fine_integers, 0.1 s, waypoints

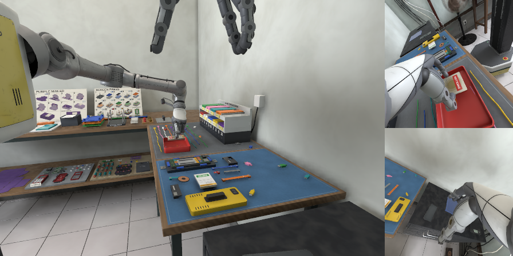R 514 -67 409, 0 0 -100, 100 0 0, 104, tips 9 -10 133, 25 112 135, 7 113 135, -11 113 131. L 437 594 63, -15 0 -99, -20 98 3, 31, tips 14 -17 125, 17 -81 124, 7 -49 68, -11 -46 60. Base. Camera 491 -381 364, 4 97 -25, 100 -4 -2
51415,-6716,40886,22205,22214,-43,10370,876,-995,13308,2490,11223,13492,654,11267,13535,-1139,11307,13135,43740,59405,6333,3015,-29753,-214,3142,1402,-1744,12457,1697,-8148,12362,675,-4863,6764,-1088,-4637,6030,0,0,0

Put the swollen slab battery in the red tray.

51440,-6827,40872,22208,22214,-27,10370,877,-993,13308,2491,11221,13493,655,11266,13535,-1140,11305,13136,43419,60437,5584,2985,-29701,-346,1575,1506,-3077,12181,1844,-6860,11991,676,-4738,6882,-1081,-4476,6183,59,-61,2
